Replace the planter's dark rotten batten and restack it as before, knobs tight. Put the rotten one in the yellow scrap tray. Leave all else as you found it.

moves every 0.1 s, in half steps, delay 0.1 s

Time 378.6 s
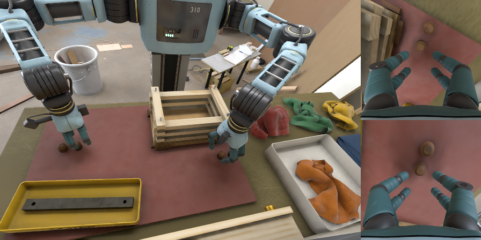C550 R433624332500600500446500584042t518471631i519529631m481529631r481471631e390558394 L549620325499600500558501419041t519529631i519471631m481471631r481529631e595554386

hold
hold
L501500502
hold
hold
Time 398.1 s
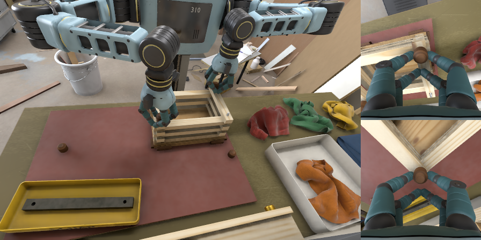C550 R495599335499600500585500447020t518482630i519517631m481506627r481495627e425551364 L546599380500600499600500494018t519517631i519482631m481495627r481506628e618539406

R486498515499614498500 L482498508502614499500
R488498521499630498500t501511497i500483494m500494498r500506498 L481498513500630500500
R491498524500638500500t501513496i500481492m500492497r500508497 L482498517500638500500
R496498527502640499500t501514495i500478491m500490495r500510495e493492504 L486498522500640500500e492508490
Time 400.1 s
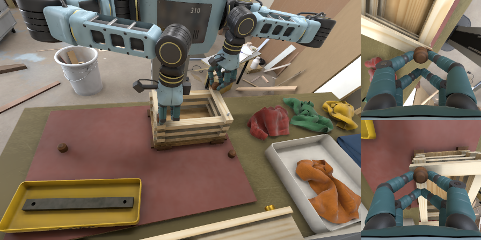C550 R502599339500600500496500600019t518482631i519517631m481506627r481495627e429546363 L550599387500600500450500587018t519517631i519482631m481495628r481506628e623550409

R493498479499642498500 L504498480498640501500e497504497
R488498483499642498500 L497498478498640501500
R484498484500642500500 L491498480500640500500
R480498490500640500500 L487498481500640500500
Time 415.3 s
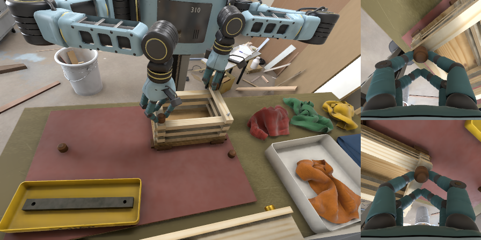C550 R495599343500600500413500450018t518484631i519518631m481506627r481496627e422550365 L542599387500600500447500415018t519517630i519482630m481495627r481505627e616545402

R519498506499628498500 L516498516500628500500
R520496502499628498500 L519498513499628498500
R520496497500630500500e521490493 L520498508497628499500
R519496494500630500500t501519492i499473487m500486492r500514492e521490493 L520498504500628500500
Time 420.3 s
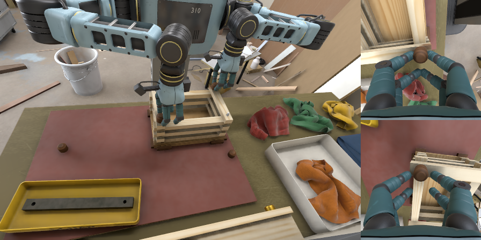C550 R502599341500600499463501593033t519475631i519525631m481525631r481475631e429547363 L551599385500600499494501600018t520516630i519482631m481495627r481505627e623552408

Li504532482
Rr500501500 Li504532482
R499500503500500500500 Li504532482
Rt500508500i500492500m500492500r500508500 Li504532482
Rt500502500i500496499m500495499r500505499 Li504532482
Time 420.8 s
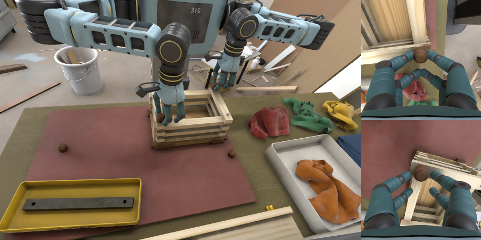C550 R502599341500600499456501590033t519476631i519525631m481525631r481475631e428548363 L551599385500600499494501600018t520517630i519482631m481495627r481505627e623552408

Ri500499500m500499500r500501500 Li504532482
Rt500504500i500496500m500495500r500505500 Li505532482
Rt500504500m500496500r500504500 Li505532482
Rr500504500 Li505532482
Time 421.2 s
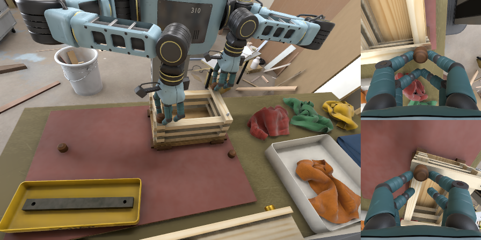C550 R502599341500600499456500590024t519481631i519520631m481520631r481481631e429548363 L551599385500600499494501600018t520517630i519482631m481495627r481505627e623552408

Ri500498500 Li505532482
Rt500509497i500485495m500487495r500513495 Li505532482
Rt500517493i500474488m500476489r500524489 Li505532482
Rt500521490i500469483m500472484r500528484 Li505532482
R498498501500508500500i500470484m500481489r500519489 Li505532482
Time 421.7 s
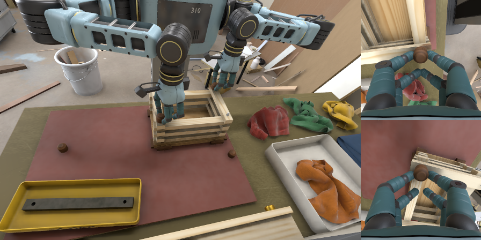C550 R502599341500600500456500590019t519483631i519518631m481508627r481492627e429548363 L551599385500600499494501600018t520517630i519482631m481495627r481505627e623552408

R499496496500532500500t500521491i500469484m500481490r500518490 Li505532482
R499496492500560500500m500482490r500518490 Lt498481492i505532482
R498496488500588500500 Li505532482
R497496486500594500500m500482489e506488500 Li506532482
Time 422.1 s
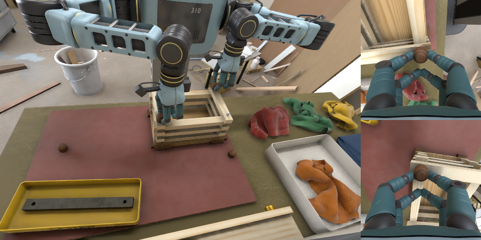C550 R503599340500600500471500596017t518484630i519517630m481505627r481495627e429548363 L551599385500600499494501600018t520517630i519482631m481495627r481505627e623552408

R493496492500568500500e504488501 Li506532482
Re500496500 Li506532482
Li506532482
Rt502518492i499474486m500483490r500517490 Li506532482
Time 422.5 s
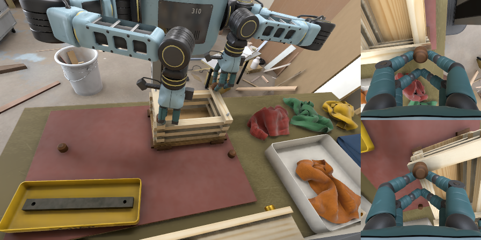C550 R504599338500600500513500599013t517486630i519514630m481505627r481495627e430546363 L551599385500600499494501600018t520517630i519482631m481495627r481505627e623552408

Li506532482
R495498504500500500500t502517493i499475487m500484491 Li506532482
Li506532482
Li506532482
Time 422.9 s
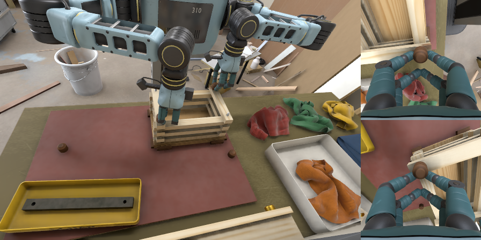C550 R504599338501600500513500599012t518486630i519514630m481505627r481495627e430547363 L551599385500600499494501600018t520517630i519482631m481495627r481505627e623551408

Li506532482
Rt501513495i499481491m500487493r500513493 Lt499485494i505525487m500514492r500486492
R487496504t500504499i500493498m500496498r500504498 L495496504t499495499i502509497m500505498r500495498
R485496505501502502500t500499500i500501500m500501500r500499500 Lt500501500i500499500m500498500r500502500
R485496505t500497500i500503500m500504500r500496500 Lt500503500i500497500m500496500r500504500
Rt501496499i500505499m500506500r500494500 Lt500505500i500496500m500494500r500506500
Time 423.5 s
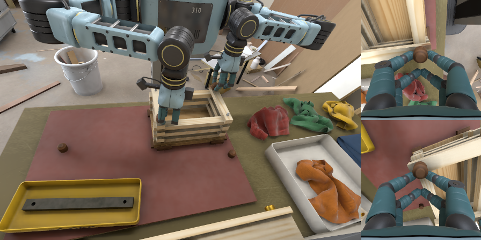C550 R504599338501600500514500599015t517484631i519515631m481506627r481494627e430547363 L551599385500600499494501600021t520517631i519481631m481494627r481506627e623551408

Rt501487500i500514500m500518503r500483503 L494498502t499513500i500489500m500483503r500517503
Rt501486500i500515500m500518503r500482503 Lt499510500i500488499m500482503r500518503
Ri500510500m500515503r500485503 Lt499506500i500492500m500484503r500516503
Rt501498500i500503500m500509501r500491501 Li500499500
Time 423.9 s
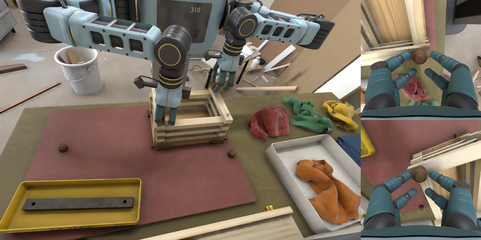C550 R502599339500600500514500599037t518473631i519526631m481519630r481481629e429547363 L550599385500600499495501600040t519528631i519472631m481481629r481519629e622551408

Rt500502500m500505501r500495501 Lm500495501r500505501
hold
hold
R499496503m500501500r500499500 L499496503
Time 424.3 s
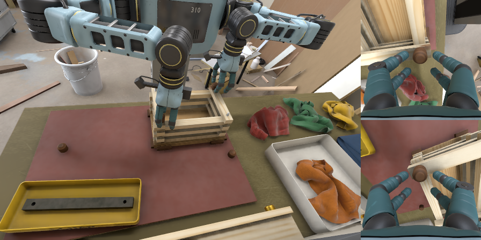C550 R502599339500600500514500599043t518470631i519529631m481528631r481472631e430547363 L550599385500600499495501600042t519529631i519470631m481472631r481528631e623551408

R498484501r500499500 L499484503500498500500
R496470501498498501500 L499470498500494500500m500499500
R481452500498482501500 L501450491500476500500
R460444499500462500500 L504440480500454500500
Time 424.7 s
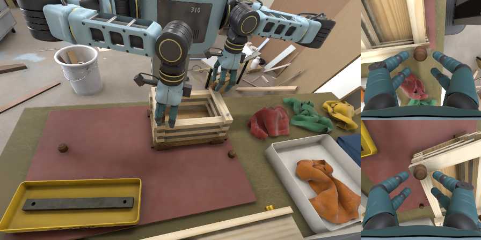C550 R502596338500600500513500599043t518470631i519529631m481529631r481471631e430546363 L550596385500600499493501600042t519529631i519471631m481472631r481528631e622550408

R426454493500430500500 L505452465500422500500
R399474490500404500500 L507470453500396500500
R380490488500384500500 L509488444500378500500e490486491
R371498487501374502500 L510496442500372500500e491482492
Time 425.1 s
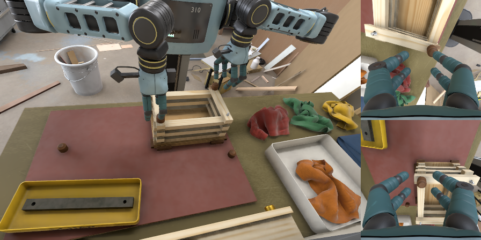C550 R489589337501600499469501595043t518470631i519529631m481529631r481471631e421545367 L552588378500600500446500584042t519529631i519471631m481471631r481528631e621547407

R369504487501370502500 L512498441498370501500e490488491
R369512487499368503500 L512498441498370501500e487490487
R369532487499368503500 L512498441498370501500e487492486
R369556487501368502500 L512500441498370501500e484490484
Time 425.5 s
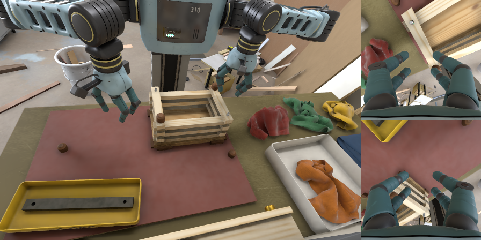C550 R466590334501600500411501545043t518470631i519529631m481529631r481471631e405548376 L553588367500600500402500520042t519529631i519471631m481471631r481528631e619544405

R369576487501370502500 L512500441497370499500
R369588487501370502500 L512500441499370498500
R370592489498368501500 L512498441498370501500
R372592489498368501500 L512498443498372501500
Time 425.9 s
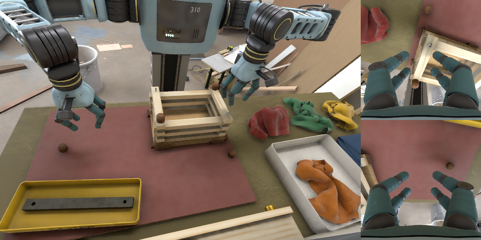C550 R442604331501600501405501467043t518470631i519529631m481529631r481471631e394554389 L555588356500600500417500444042t519529631i519471631m481471631r481528631e616543402

R376590489498374501500 L512498443498370501500
R387584490499384503500 L512500443498370501500e474488479
R411566492499410503500 L514506440500370500500e474490479
R439544495499436503500 L514514440500370500500e474494479
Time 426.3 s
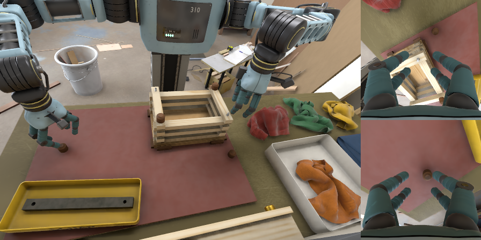C550 R420620329500600500453501412043t518470631i519529631m481529631r481471631e389557398 L557588345500600500483500402042t519529631i519471631m481471631r481528631e613542399

R470522498498466501500 L514536442498370501500
L514558442497370499500
L514576442497372499500
L513588445498378501500
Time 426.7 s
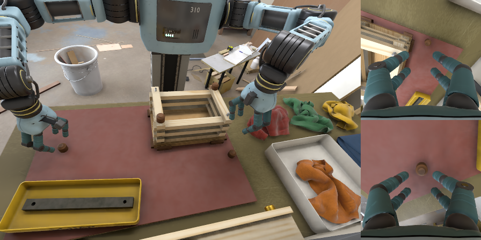C550 R414624328500600500472500404043t518470631i519529631m481529631r481471631e388558400 L560595334500600500559500419042t519529631i519471631m481471631r481528631e608542395

L510594454498398501500
L508594468498422501500
L504592482498454501500
L502586493498478501500
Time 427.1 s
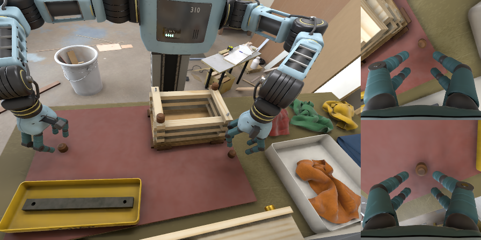C550 R415624328500600500472500404043t518470631i519529631m481529631r481471631e388558400 L561611326500600500594500466042t519529631i519471631m481471631r481528631e604548391

L503568501
L501546504
L501524504
hold
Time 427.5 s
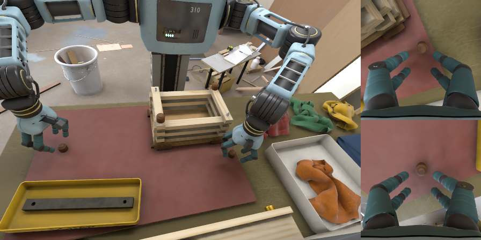C550 R415624328500600500472500404043t518470631i519529631m481529631r481471631e388558400 L561623326500600500596500472042t519529631i519471631m481471631r481528631e602554389

hold
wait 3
L503500503
R503498501 L507500502
R504498501
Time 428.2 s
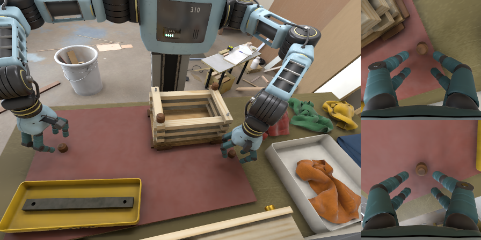C550 R415624328500600500472500404043t518470631i519529631m481529631r481471631e388558400 L561624326500600500596500471042t519529631i519471631m481471631r481528631e602555389

hold
R503498503
hold
hold
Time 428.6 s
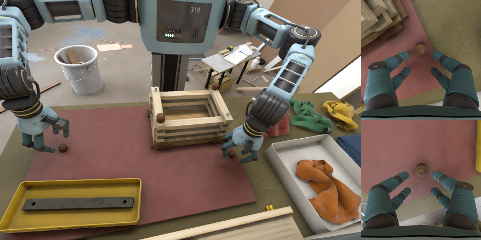C550 R415624328500600500472500404043t518470631i519529631m481529631r481471631e388558399 L562624325500600500596500471042t519529631i519471631m481471631r481528631e603555390

R499504503t500504500i500496500m500497500r500503500 L503506503t500497500i500504500m500503500r500497500
R496512501t500505499i500493499m500492499r500508499 L503514503t500495499i500508499m500507499r500492499
R496524501t500503500i500497500m500497500r500503500 L505526503t500497500i500503500m500503500r500497500
R499534503t500507499i500490498m500489498r500511498 L503534501t500493499i500511498m500511498r500489498
R501532502t500499500i500500501m500500501r500500501 L501532502t500500501i500499501m500499501r500502501
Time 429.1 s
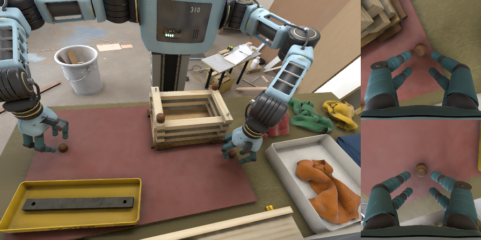C550 R414626328500600500472500404034t518474630i519525630m481524631r481476631e388558399 L562626326500600500596500471033t519525630i519475631m481475630r481524631e603556390

R501524502t500499501i500502501m500502501r500498501 L501524502
R501512502m500505501r500495501 L501512504r500505501
Li500497500
Ri500501500 Lt500501500m500499500
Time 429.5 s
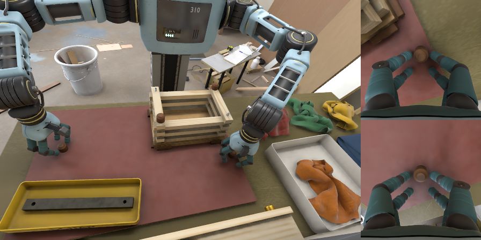C550 R414631328500600500472500404034t518474631i519524631m481524631r481476631e388559399 L562631326500600500596500471033t519525631i519476631m481475631r481524631e602558389

L503500501
hold
hold
Rt500507500i500494500m500494500r500506500 Lt500494500i500506500m500506500r500494500
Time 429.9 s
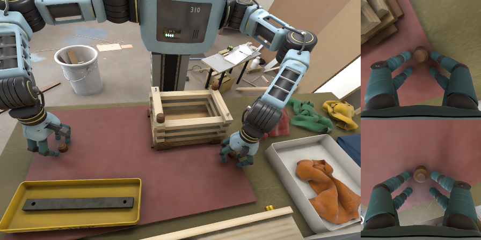C550 R414631328500600500472500404035t518474631i519525631m481525631r481475631e388559399 L562631326500600500596500471035t519526631i519474631m481475631r481525631e602558389

Rt500503500i500498500m500498500r500502500 Lt500497500i500502500m500502500r500498500
Rt500506498i500491498m500490498r500510498 Lt500494498i500509498m500509498r500491498
Rt500506500i500495500m500495500r500505500 Lt500494500i500505500m500505500r500495500
Rt500505500m500495500r500505500 Lt500495500m500505500r500495500
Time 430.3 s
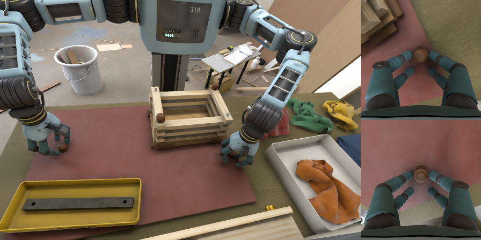C550 R414631328500600500472500404027t518479631i519522631m481522631r481478631e388559399 L562631326500600500596500471027t519522631i519478631m481478631r481522631e602558389

Rt500498501i500502501m500496501r500503501 Lt500502501i500498501m500503501r500497501
Rt500501500i500498500m500499500r500501500 Lt500499500i500502500m500501500r500499500
Rt500507498i500489497m500491497r500509497 Lt500494498i500511497m500508497r500492497
Rt500514495i500480493m500484493r500517493 Lt500487495i500519493m500516493r500484493
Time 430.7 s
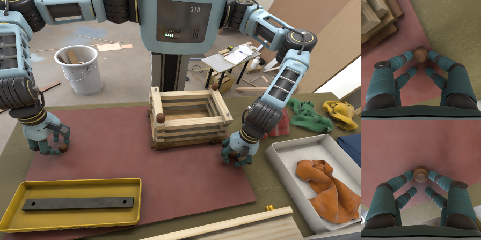C550 R414631328500600500472500404024t518481631i519520631m481516631r481484631e388559399 L562631326500600500596500471024t519520631i519479631m481483631r481517631e602558389

Rt500515494i500478491m500481491r500519491 Lt500485494i500522491m500519491r500481491
Rm500486493r500514493 Lm500514493r500486493
Rt500514494i500477490 Lt500486495i500521491m500509496r500491496
R503496503500498500500t500514495m500490496r500509496 L501496502
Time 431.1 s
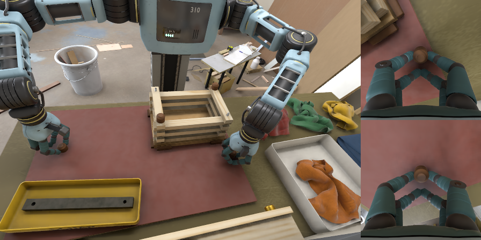C550 R414631328500600500472500404019t518484630i519518631m481506627r481494627e388559399 L562631326500600500596500471019t519517630i519482631m481494626r481506626e602558389

R511486509500492500500 L501486502
R526472514500484500500 L501474502
R551448525500468500500 L501450504
R574428536500454500500e501494502 L501430504e503464501
